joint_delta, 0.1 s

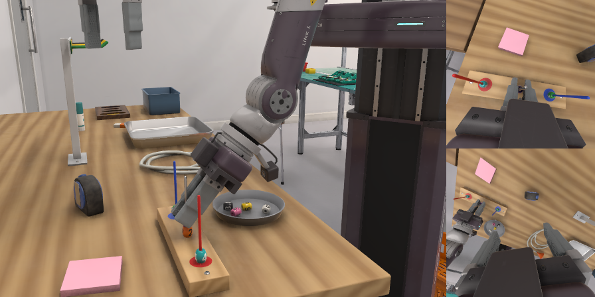R joints 21 24 23 89 0 44 -21, 452 -341 317, 0 0 -100, 0 -100 0, 94. L joints -38 66 35 61 3 -22 -1, 499 -150 62, 51 -38 -77, -59 -81 1, 15. Torso joints 840. Camera 960 262 344, -78 -57 -28, -59 81 -1

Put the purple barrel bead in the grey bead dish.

L500478504515500502500485
